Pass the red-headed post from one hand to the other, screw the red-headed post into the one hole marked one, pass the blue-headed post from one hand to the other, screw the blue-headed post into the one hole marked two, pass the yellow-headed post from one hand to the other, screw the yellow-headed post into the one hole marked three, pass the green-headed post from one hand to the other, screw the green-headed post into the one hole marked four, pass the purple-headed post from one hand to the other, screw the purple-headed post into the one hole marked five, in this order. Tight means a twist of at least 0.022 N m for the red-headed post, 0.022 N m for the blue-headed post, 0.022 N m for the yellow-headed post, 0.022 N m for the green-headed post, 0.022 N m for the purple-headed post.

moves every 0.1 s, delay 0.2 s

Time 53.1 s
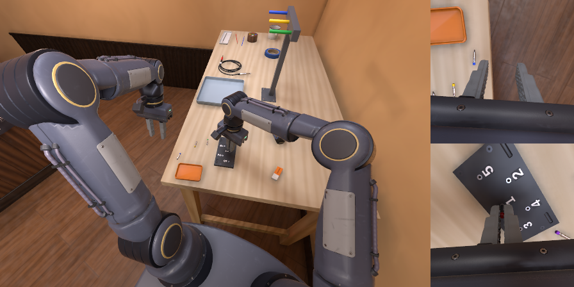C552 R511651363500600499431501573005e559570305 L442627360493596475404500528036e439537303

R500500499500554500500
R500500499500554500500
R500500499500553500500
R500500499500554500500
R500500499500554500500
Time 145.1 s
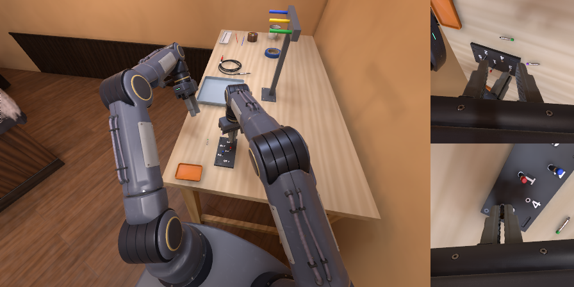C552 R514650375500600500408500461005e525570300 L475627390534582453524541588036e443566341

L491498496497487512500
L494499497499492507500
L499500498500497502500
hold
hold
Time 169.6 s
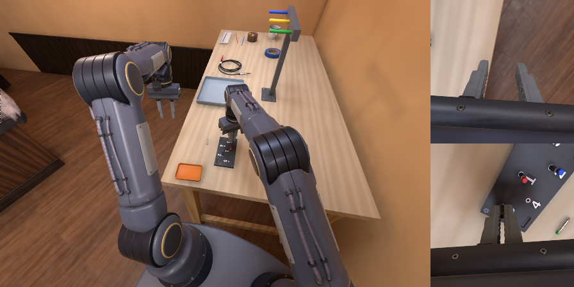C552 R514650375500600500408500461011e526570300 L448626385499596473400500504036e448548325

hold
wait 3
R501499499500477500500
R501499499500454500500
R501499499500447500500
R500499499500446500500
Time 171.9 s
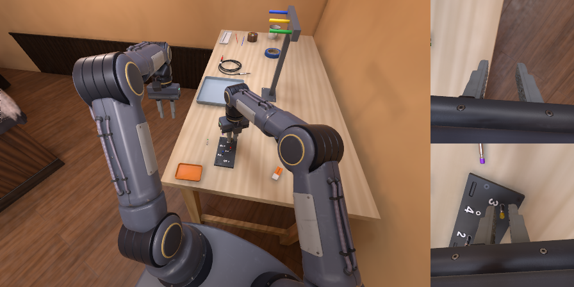C552 R514650375500600500591500540016e543571305 L448626385499596473400500504036e448548325

R500500499500446500500
R500499498500445500500
R500499498500446500500
R500499499500446501500
R501499499500447501500
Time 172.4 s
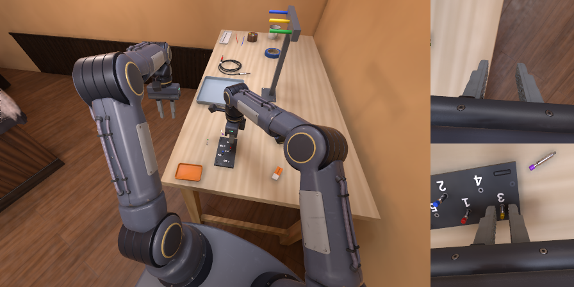C552 R514650375501600499514500599016e547573307 L448626385499596473400500504036e448548325

R501499499501447500500
R500499499501446500500
R500499499500445500500
R500499499500446500500
R501499499500446500500
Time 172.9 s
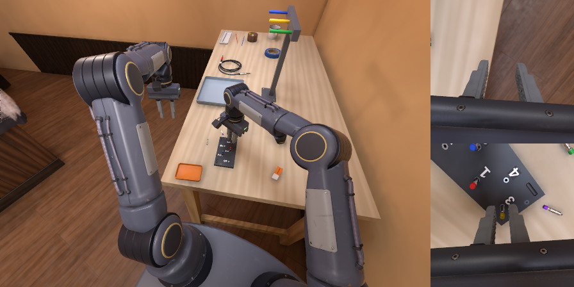C552 R514650375500600500423500564016e551575308 L448626385499596473400500504036e448548325

R501500498500450500500
R500500499500470500500
R500499499500490500500
hold
R501499498500500500484
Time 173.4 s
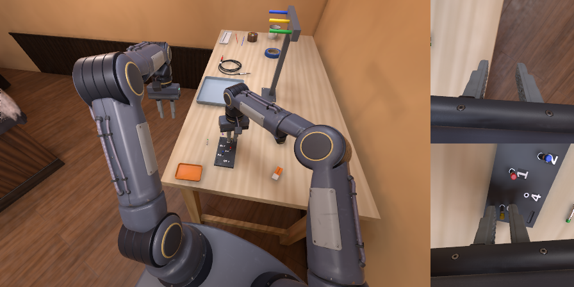C552 R514651375500600500402500482016e554578309 L448626385499596473400500504036e448548325

R501499499
hold
hold
R500499498
hold
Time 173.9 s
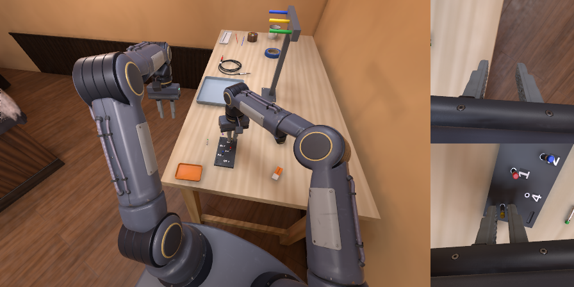C552 R514650375500600500402500481007e554578309 L448626385499596473400500504036e448548325

R500499498500504501500
R500499498500522501500
R500499498500542500500
R500499498500552500500
R500499498500554500500
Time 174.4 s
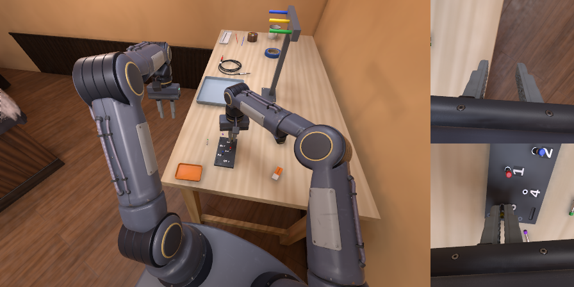C552 R514650375500600500400500504005e554577309 L448626385499596473400500504036e448548325

R500499498500554500500
R500499498500553500500
R500499498500554500500
R500499498500554500500e494500501
R500499498500554500500
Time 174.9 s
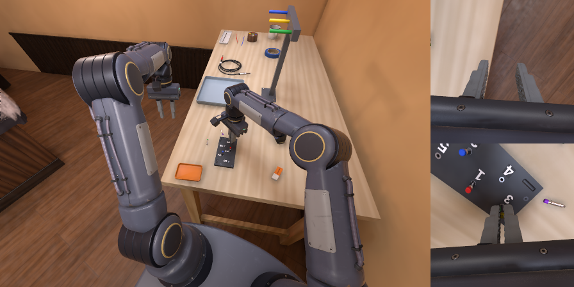C552 R514650375500600500449500586005e550574307 L448626385499596473400500504036e448548325

R500499498500553500500
R500499499500553500500
R500499499499553500500
R500499499500555500500
R500499499500554500500
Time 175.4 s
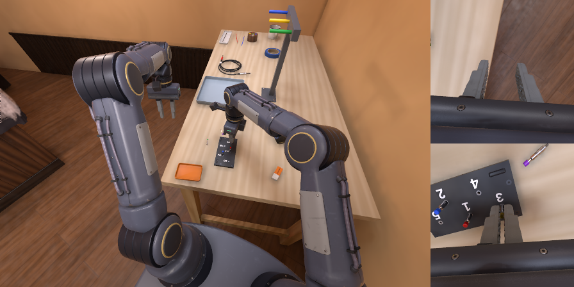C552 R514650375500600500546500589005e546572306 L448626385499596473400500504036e448548325

R500499499500554500500
R500499499500553500500
R500499499500554500500
R500499499500554500500
R500499499501554500500
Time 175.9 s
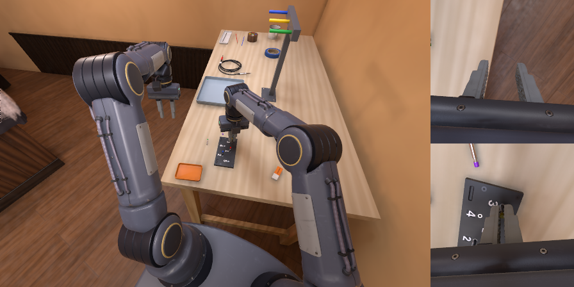C552 R514650375500600500600500508005e541571305 L448626385499596473400500504036e448548325

R500499499501554500500
R500499499500554500500
R500499499500554500500
R501499499500554500500
R501499499501553500500
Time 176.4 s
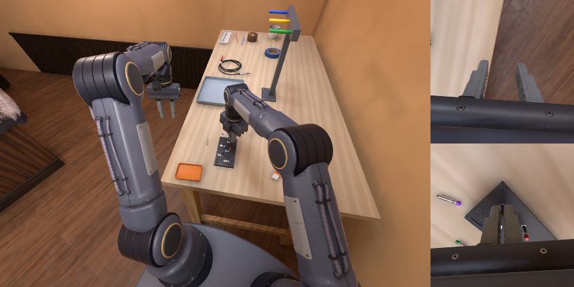C552 R513650375500600499559499419005e536570303 L448626385499596473400500504036e448548325

R501499498501553500500
R501499499500554500500
R501499499500554500500
R500499498500553500500
R500499498500554500500
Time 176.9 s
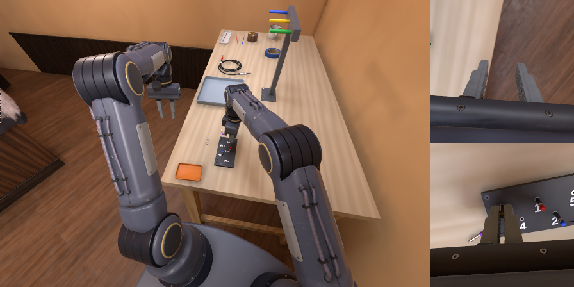C552 R514650375500600500463500407005e531570301 L448626385499596473400500504036e448548325

R500499498500550500511
R500499498500531500500
R500499498500513500500
hold
hold
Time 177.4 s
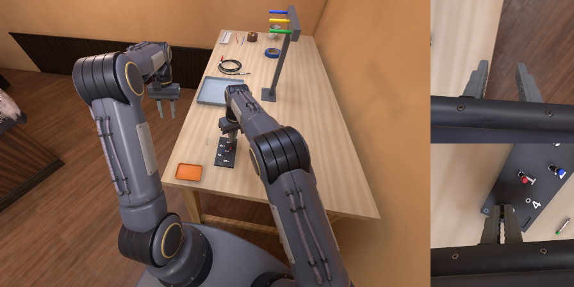C552 R514650375500600500408500461005e526570300 L448626385499596473400500504036e448548325

R501499499
hold
hold
hold
R501499499500477500500
R501499499500454500500
